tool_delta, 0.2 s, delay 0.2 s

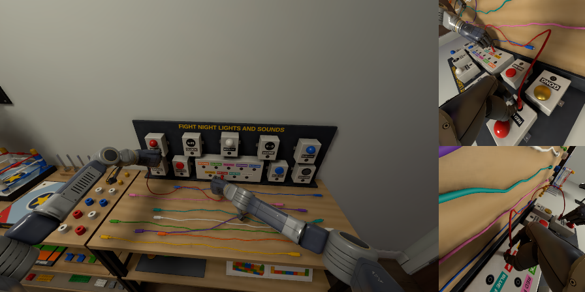R 12 575 565, 15 33 93, -97 25 7, 7, tips 15 31 124, 15 62 125, 7 44 70, -10 39 63, -22 39 58. L -304 441 606, -8 29 95, -90 -42 6, 0, tips 16 -40 124, 17 -52 124, 7 -44 65, -10 -42 58, -22 -41 53. Base. Camera 627, 0 54 84, 100 0 0

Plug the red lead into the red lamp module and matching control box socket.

R499500499500500500501t500500500i499501500m500500503r500501503l500500501 L505500491501501500501t500498499i501503499m500500502r500500500l501500501 B500500500
